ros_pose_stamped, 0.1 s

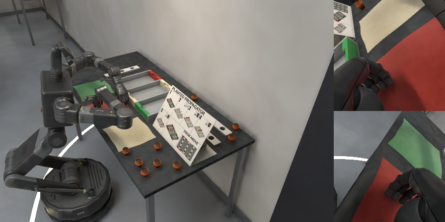R 261 56 29, 0 0 -100, -18 98 0, 45, tips 15 17 125, 21 76 126, 4 77 125, -12 78 122, -27 80 109. L 426 85 28, -1 0 -100, -18 98 0, 45, tips 15 -17 124, 21 -77 125, 4 -76 125, -12 -78 122, -27 -80 109. Base. Camera 140 -1580 1157, 29 76 -59, 93 -36 1
right_pose: {position: {x: 0.2612, y: 0.0564, z: 0.0289}, orientation: {x: 0.090, y: -0.996, z: -0.001, w: 0.000}}
right_gripper: {position: 0.0449}
right_thumb: {thumb_x: 0.0152, thumb_y: 0.0167, thumb_z: 0.1247}
right_index: {index_x: 0.0209, index_y: 0.0763, index_z: 0.1257}
right_middle: {middle_x: 0.0041, middle_y: 0.0768, middle_z: 0.1252}
right_ring: {ring_x: -0.0124, ring_y: 0.0775, ring_z: 0.1217}
right_little: {little_x: -0.0275, little_y: 0.0798, little_z: 0.1093}
left_pose: {position: {x: 0.4262, y: 0.0845, z: 0.0277}, orientation: {x: 0.089, y: -0.996, z: 0.000, w: 0.003}}
left_gripper: {position: 0.0445}
left_thumb: {thumb_x: 0.0152, thumb_y: -0.0170, thumb_z: 0.1239}
left_index: {index_x: 0.0210, index_y: -0.0765, index_z: 0.1254}
left_middle: {middle_x: 0.0041, middle_y: -0.0765, middle_z: 0.1253}
left_ring: {ring_x: -0.0124, ring_y: -0.0776, ring_z: 0.1217}
left_little: {little_x: -0.0273, little_y: -0.0795, little_z: 0.1092}
base: {forward: 0.0000, left: 0.0000, turn_left: 0.000}

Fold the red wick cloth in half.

right_pose: {position: {x: 0.2618, y: 0.0561, z: 0.0270}, orientation: {x: 0.090, y: -0.996, z: -0.001, w: 0.000}}
right_gripper: {position: 0.0453}
right_thumb: {thumb_x: 0.0153, thumb_y: 0.0164, thumb_z: 0.1247}
right_index: {index_x: 0.0209, index_y: 0.0765, index_z: 0.1257}
right_middle: {middle_x: 0.0041, middle_y: 0.0765, middle_z: 0.1251}
right_ring: {ring_x: -0.0124, ring_y: 0.0773, ring_z: 0.1217}
right_little: {little_x: -0.0273, little_y: 0.0795, little_z: 0.1092}
left_pose: {position: {x: 0.4265, y: 0.0852, z: 0.0264}, orientation: {x: 0.089, y: -0.996, z: 0.001, w: 0.002}}
left_thumb: {thumb_x: 0.0153, thumb_y: -0.0168, thumb_z: 0.1239}
left_index: {index_x: 0.0209, index_y: -0.0764, index_z: 0.1255}
left_middle: {middle_x: 0.0041, middle_y: -0.0767, middle_z: 0.1254}
left_ring: {ring_x: -0.0124, ring_y: -0.0774, ring_z: 0.1216}
